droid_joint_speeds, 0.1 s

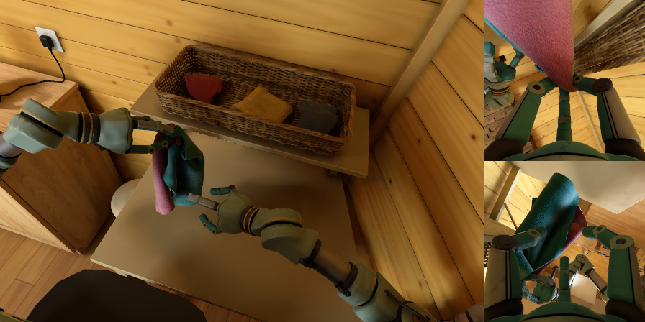R joints 60 49 -66 130 81 -50 -69, 443 -24 245, 30 81 -50, -94 34 0, 63, tips 0 -39 147, 34 20 147, -34 20 146. L joints 63 44 -39 131 89 -82 -35, 507 84 387, 59 -67 -44, 72 69 -7, 1, tips 0 13 146, 3 -2 146, -8 -4 150. Torso joints 348. Base. Camera 118 -174 874, 60 13 -79, 29 -95 7

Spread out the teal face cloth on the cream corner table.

[0.00, 0.00, 0.00, 0.00, 0.00, 0.00, 0.00, 0.56, 0.000, 0.000, 0.000, 0.000, 0.000, 0.000, 0.000, 0.000, 0.000, 0.00, 0.11, 0.10, -0.15, 0.45, 0.16, -0.54, 0.63, 0.000, 0.000, 0.000, 0.000, 0.000, 0.000, 0.000, 0.000, 0.000, 0.000, 0.000, 0.000, 0.00]
